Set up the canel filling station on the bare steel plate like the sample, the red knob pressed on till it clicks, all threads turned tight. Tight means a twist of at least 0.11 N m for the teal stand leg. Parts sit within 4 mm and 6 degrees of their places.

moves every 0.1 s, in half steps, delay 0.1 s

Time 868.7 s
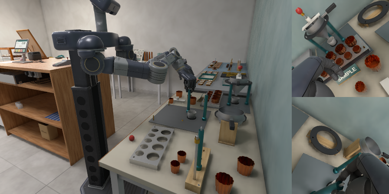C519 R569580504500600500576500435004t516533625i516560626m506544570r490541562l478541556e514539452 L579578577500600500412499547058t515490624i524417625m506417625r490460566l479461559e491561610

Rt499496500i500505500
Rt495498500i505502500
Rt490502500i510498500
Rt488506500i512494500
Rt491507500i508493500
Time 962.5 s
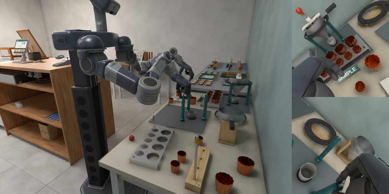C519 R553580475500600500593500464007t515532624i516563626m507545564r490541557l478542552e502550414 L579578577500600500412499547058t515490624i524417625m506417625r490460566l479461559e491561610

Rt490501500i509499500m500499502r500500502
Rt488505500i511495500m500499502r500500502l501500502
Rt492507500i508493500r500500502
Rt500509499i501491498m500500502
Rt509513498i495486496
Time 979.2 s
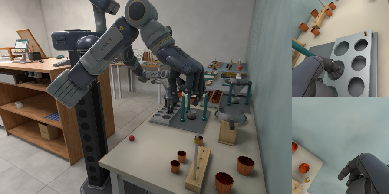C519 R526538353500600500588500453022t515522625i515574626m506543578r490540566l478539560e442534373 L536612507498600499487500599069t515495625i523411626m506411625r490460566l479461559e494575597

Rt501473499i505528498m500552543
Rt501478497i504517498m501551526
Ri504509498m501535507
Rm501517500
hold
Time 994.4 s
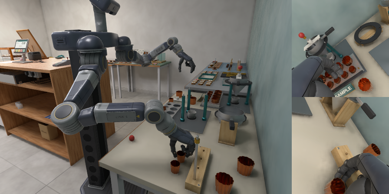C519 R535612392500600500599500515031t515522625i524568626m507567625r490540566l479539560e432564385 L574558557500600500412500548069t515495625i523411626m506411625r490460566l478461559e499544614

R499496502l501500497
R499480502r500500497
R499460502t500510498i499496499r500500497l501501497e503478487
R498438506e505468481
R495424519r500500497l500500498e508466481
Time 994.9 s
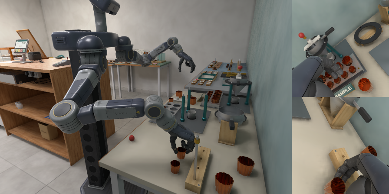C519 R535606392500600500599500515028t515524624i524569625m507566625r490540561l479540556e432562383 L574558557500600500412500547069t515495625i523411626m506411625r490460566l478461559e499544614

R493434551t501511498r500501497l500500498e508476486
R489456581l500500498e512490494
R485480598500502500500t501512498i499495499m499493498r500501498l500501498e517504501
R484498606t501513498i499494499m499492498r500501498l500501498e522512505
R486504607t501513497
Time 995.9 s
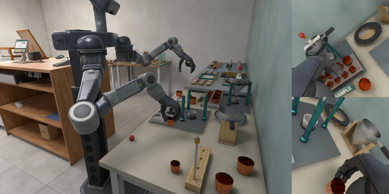C519 R529595441500600500599500513028t516525624i523569625m506566626r490542556l478542551e446564384 L574558557500600500412500547069t515495625i523411626m506411625r490460566l478461559e499544614

R484504606502502501500e585524538
R484504606e588524550
R484504606500502500500e589522559
R484504606e588520569
R484504606e584516578
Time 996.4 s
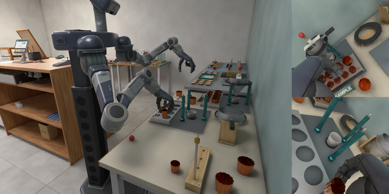C519 R525597470500600500599500512028t516525624i523569625m506566626r490543556l478542551e469570395 L574558557500600500412500547069t515495625i523411626m506411625r490460566l478461559e499544614

R483506604501502498500e577512586
R485506596e564508583
R486506581
R491516552
R494524523
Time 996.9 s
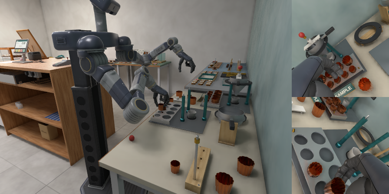C519 R522599495500600500599500511028t516525624i523569625m506566626r490543556l478542551e488574417 L574558558500600500412500547069t515495625i523411626m506411625r490460566l478461559e499544614

R496516505t499513497m500492497
hold
R498500499
R497500500500500500500
hold
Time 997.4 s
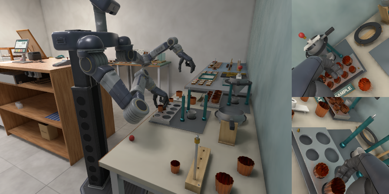C519 R522602497500600500599500511028t515525624i523568625m506566626r490543556l478542551e488575419 L574558557500600500412500548069t515495625i523411626m506411625r490460566l478461559e499544614

R498504496503504503500
R499512494505506504500
R499520494503504503500
R498524499502502501500
R498524499
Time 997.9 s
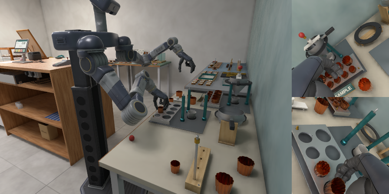C519 R522606497498600502600502508028t515525624i523568625m506566626r490543556l478542551e486577419 L574558557500600500412500547069t515495625i523411626m506411625r490460566l478461559e499544614

R498522499t501510498i500496499m500494498e492502494
R498514499t500503499i500499499m500498499e497498495
R497504497t500499500i500501500m500501500
Rt500498500i500502500m500503500
Rt500498500i500504500m500504500
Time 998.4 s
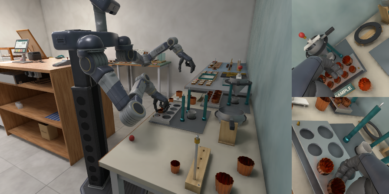C519 R522609497498600502600502507030t515522624i524569625m506567625r490543556l478542551e484577418 L574558558500600500412500547069t515495625i523411626m506411625r490460566l478461559e499544614

R498500499t500497500i500505500m500505500
Rt500495500i500505500m500510500r500498504l501498502
Rt500497500m500510500r500499504l501497503
Rm500509500r500498507l501498505
Rm500505501
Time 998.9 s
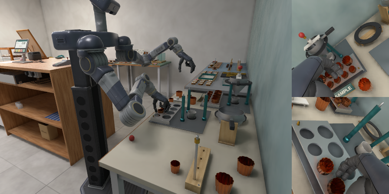C519 R522609497498600502600502507043t515518624i524575625m506577625r490541560l479539554e484577418 L574558557500600500412500548069t515495625i523411626m506411625r490460566l478461559e499544614

Rr500499505l500500503
Rm500501501r500500502
Rr500500502l500500502
Rm500500501
Rm501499501l501500502
R498498499
R497484497
R498468493t500498500i500503500m500502500
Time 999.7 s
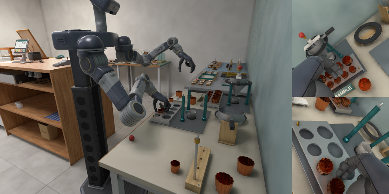C519 R523609497498600502600502507044t515518624i524576625m507578626r490540566l479539559e484577418 L574558557500600500412500547069t515495625i523411626m506411625r490460566l478461559e499544614

R499468466500502500500m499501499
R501478434500506500500i500502500e473494450
R500490408500508500500e451492430
R500496395500510500500e432490422
R501500390500510500500e421486423
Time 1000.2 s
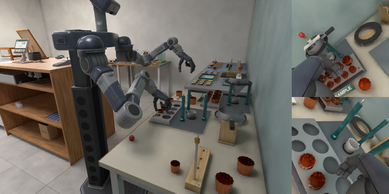C519 R523603484498600503600502504047t514516624i524578625m506579625r490540566l479539560e479576408 L574558558500600499412500548069t515495625i523411626m506411625r490460566l478461559e499544614

R503500392498508499500e418482429
R503500392497508500500e415478437
R501500390497510500500e413472445
R502498389498510499500e412470453
R504498390500510500500e416470461
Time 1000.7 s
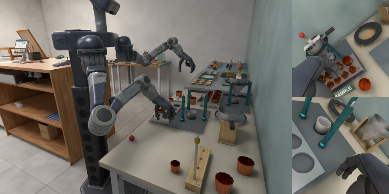C519 R524603454499600502600502495047t514516624i524578625m506579625r490540566l479539560e455570390 L574558557500600500412500547069t515495625i523411626m506411625r490460566l478461559e499544614

R504500390500510500500e421468470
R503500392498510499500e428468478
R501500390498510499500e436468484
R503498392498510499500
R503498392500510500500
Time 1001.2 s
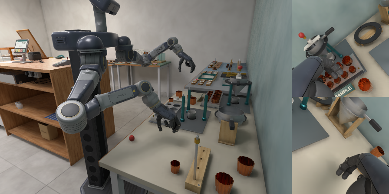C519 R524603424499600501599501486047t514516624i524578625m506579625r490540566l479539560e434562383 L574558557500600500412500548069t515495625i523411626m506411625r490460566l478461559e499544614

R503500392500510500500
R503500392498510499500e469472493
R501498393498510499500
R501498400498508499500
R501500413498508499500
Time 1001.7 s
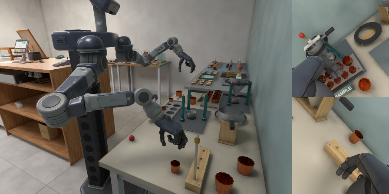C519 R525603394500600501597501476047t514516624i524578625m506579625r490540566l479539560e423554381 L574558557500600500412500547069t515495625i523411626m506411625r490460566l478461559e499544614

R501498434
R501498457500504500500
R499498479
Re503492497
hold
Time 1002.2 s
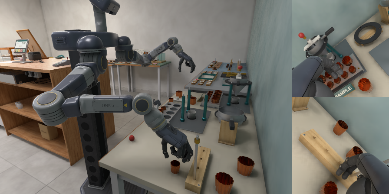C519 R526603378500600501596501472047t514516624i524578625m506579625r490540566l479539560e422552380 L574558557500600500412500548069t515495625i523411626m506411625r490460566l478461559e499544614

R499500502
R499502502
R499516502498496499500
R499532504497492500500t501505500i500496500m500496500
R499538504497492500500i500495500m500495500
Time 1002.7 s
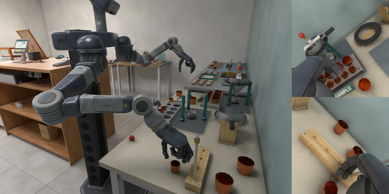C519 R526605378500600500596500473047t514516624i524578625m506579625r490540566l479539560e422552380 L574558557500600500412500548069t515495625i523411626m506411625r490460566l478461559e499544614

R497534503498494499500t500505500i500495500
R497520500500496500500t500504500i500495500m500495500
R499506502500498500500t500504500i500496500m500495500
Rt500504500i500495500
Rt500504500i500495500m500495500
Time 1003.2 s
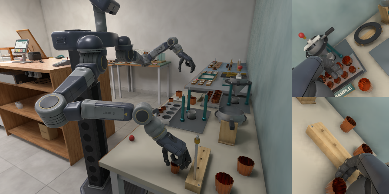C519 R526612379500600499598500478033t515523624i524571625m506571625r490540566l479539560e422555382 L574558557500600500412500547069t515495625i523411626m506411625r490460566l478461559e499544614

Rt500499500i500495500m501500500
Rt500503499i500499499m500499499
Rt501509498i499498499m500498499r500500498l500500498
Rt501515497i499497499m500495499r500500497
R497494500i499495499m500494498l501500497
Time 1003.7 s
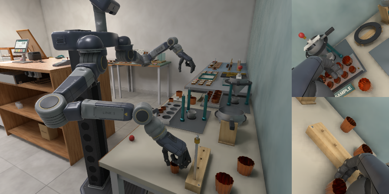C519 R526612379500600499598500478030t515524624i524568625m506569625r490540566l479539559e422556382 L574558557500600500412500547069t515495625i523411626m506411625r490460566l478461559e499544614

R499480502i499494499m500493498r500500497l501501497
R499462504i499493499r500500497
R502438514r500500497l500500498e504468485
R502424530r500500497l500500498e507462482
R498436557500496500500e510474488
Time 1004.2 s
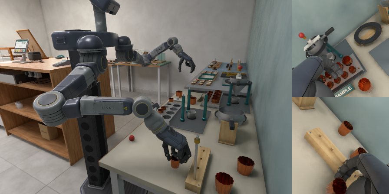C519 R526604380500600499598500478028t515526624i523568626m506569625r490540561l479540555e422552380 L574558557500600500412500547069t515495625i523411626m506411625r490460566l478461559e499544614

R493458585500492500500r500501497l500501498e511490493
R491480601500490500500e515502497
R487498605500490500500e520514501
R486506607502490501500r500501499l500501499e527520501
R486506610502490501500e537524502
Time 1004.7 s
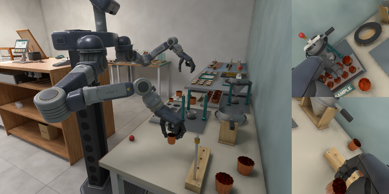C519 R525594402500600499599500485028t515526624i523568626m506569625r490541557l478540552e425550379 L574558557500600500412500547069t515495625i523411626m506411625r490460566l478461559e499544614

R487504608500490500500e547522502
R486504607500490500500r500501499l500501499e556524504
R486504607500490500500e565530509
R486504607500490500500e577530513
R486504607502488501500e585530522
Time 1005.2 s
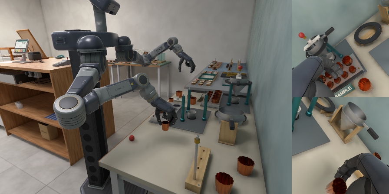C519 R522596432500600499600500494028t515526624i523568626m506569625r490542556l478542551e439557380 L574558557500600500412500547069t515495625i523411626m506411625r490460566l478461559e499544614

R486504607502488501500e593532531
R486504607500490500500e598532541
R486504607500490500500e600532555
R486504607500490500500e597530565
R487504605501490498500e592526574
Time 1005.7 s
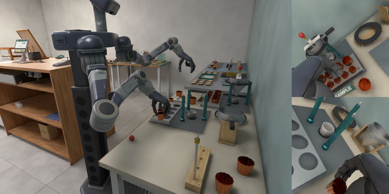C519 R519597462500600499600500504028t515526624i523568626m506569625r490542556l478542551e464565389 L574558557500600500412500547069t515495625i523411626m506411625r490460566l478461559e499544614

R486504597501490498500e578520573
R486506584500492500500
R491516552500494500500
R495526522
R496518505
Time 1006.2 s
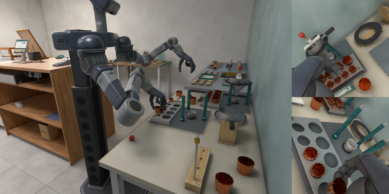C519 R516600485500600499599500512028t515526624i523568626m506569625r490542556l478542551e483571407 L574558558500600500412500547069t515495625i523411626m506411625r490460566l478461559e499544614

hold
hold
hold
hold
hold
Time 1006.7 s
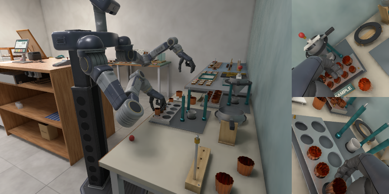C519 R516602486500600499599500512028t515526624i523568626m506569625r490542556l478542551e482572407 L574558557500600500412500548069t515495625i523411626m506411625r490460566l478461559e499544614

hold
R498498496
hold
hold
hold
R498506499503500503500
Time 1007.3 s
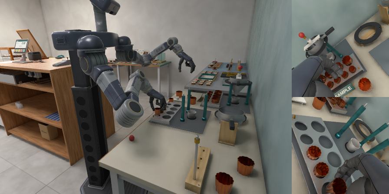C519 R516602486500600499599500512028t515526624i523568626m506569625r490542556l478542551e482572407 L574558557500600500412500547069t515495625i523411626m506411625r490460566l478461559e499544614

R498514499505500507500
R498522499
R498526499502500501500t499512497i500494498r499501500
R498526499
R496522499t500509498i500495499m500495499r500501500e494500495
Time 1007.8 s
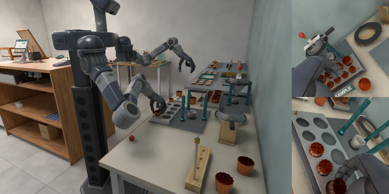C519 R516607486497600502599503512028t515526624i524567625m506569625r490543556l478542551e479573406 L574558557500600500412500548069t515495625i523411626m506411625r490460566l478461559e499544614

R496512499t501503499i499499500m500498499r501500500
R498504499t501499500i499501500m500501500
Rt501498500i499503500m500502500r500499500
Rt501498500i500505500m500504500
Rt500497500i500506501m500506501
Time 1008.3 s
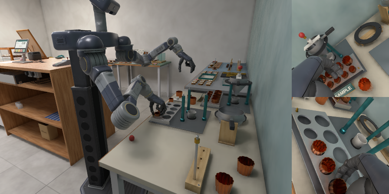C519 R516610486498600502599502512031t515522624i523568625m506570624r490542556l478542551e478573405 L574558558500600500412500547069t515495625i523411626m506411625r490460566l478461559e499544614

Rt500495500i500509501m500508501r500499502l501498503
Rt500496500i500509501m500508501r500499506l501497505
Ri501509500m500507501r500499505l500499503
Ri501507500m500506501l500499505
Rr500500502
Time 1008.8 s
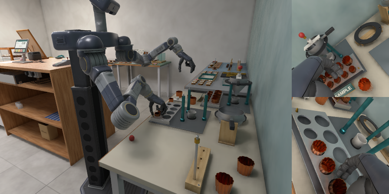C519 R516609486498600502599502512044t515518624i523577625m506577625r490541561l478540555e478573405 L574558557500600500412500548069t515495625i523411626m506411625r490460566l478461559e499544614

Rr500500502l501499504
Ri500501500r500500502
Ri501500500r500500502
Ri500499500r500500502
R498500499i500498500 L497500497t500497500i500503500m500504500
R498486499m500504502 L490514497500504500500t500490500i500510500m500510500
R501468493i500497500m500503502r500500501 L477530497500510500500t500494500i500502500m500503500
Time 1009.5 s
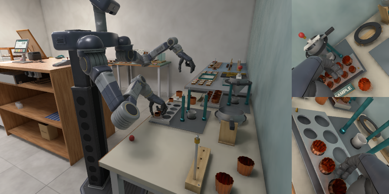C519 R516609486497600502599502512046t515517624i524578625m506580625r490541565l479539559e478573405 L574559557500600500412500548065t515493625i523413626m506414625r490460566l478461559e499544614

R507460469m500497500 L464550497500516500500t500499500i500501500m500502500
R515460443500502500500m500495499 L455568495501522498500t500497500i500504500m500504500
R523462421e464466440 L448582491501526498500i500504500e444558496
R527464406498504499500m500498499e452462433 L445588492500528500500i500504500e439558492
R529466400e441462437 L444590493500530500500t501493499i500503499m500504499e437558485
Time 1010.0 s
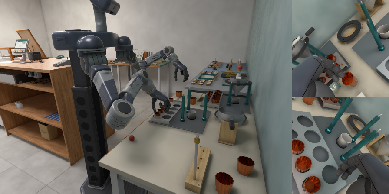C519 R521599472497600502599502511044t515517624i524576625m506577626r490541566l479539559e474568397 L563577556500600500423500564051t515486625i523420626m506421626r490460566l478461559e488557614

R531468401498504499500m500499500e437464444 L444590493500528500500t501485498i500508499m500508498r500500497l501499498e438556481
R532466400 L448582494500526500500t500501500i500501500m500499500r500500501l501500500e444546480
R531466401498504499500 L455572495500524500500r500500501l500500501
R531466401 L467554496500518500500t499508501
R531468401500504500500 L476536498502512501500i500498500
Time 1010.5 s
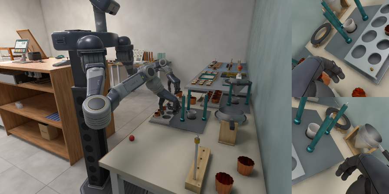C519 R529590445498600501600502507043t515517624i524576625m506576625r490541566l479539559e458559383 L550599555501600500441501581046t515483624i523423625m506423625r490460566l479461559e471571609

R531468401498504499500e461470479 L486518499
R531466404498504499500e467472481 L496504499500502500500
R527468412e477474487
R524474422498502499500e485480490
R518480440e491484492 L497500500
